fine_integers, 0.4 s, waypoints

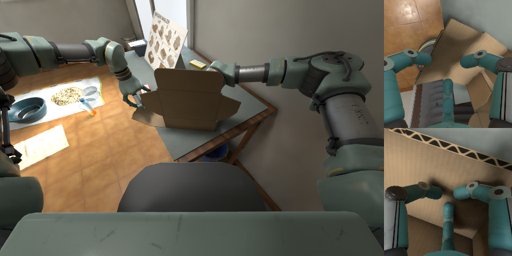R 519 -32 17, 9 22 -97, -35 -90 -24, 20, tips 0 -18 133, 16 9 133, -15 10 132. L 549 236 57, -8 -19 -98, 81 -58 5, 47, tips 0 29 133, 31 -18 135, -25 -14 132. Base. Head 0 54. Camera 98 2 495, 59 0 -81, 0 -100 0
51913,-3166,1714,-28502,5400,-756,2034,0,-1816,13267,1573,920,13265,-1531,973,13230,54857,23573,5703,26694,13587,-2434,4677,0,2893,13284,3148,-1819,13510,-2498,-1446,13215,0,0,0,-35,9374

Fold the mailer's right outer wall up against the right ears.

51796,-3168,925,-28457,5377,-649,2956,0,-1824,13268,2234,976,13739,-2229,1395,13735,54090,17363,8530,26691,13516,-2535,3626,0,2895,13306,1708,-997,12919,-2520,-1469,13227,8,2,-3,-64,9361
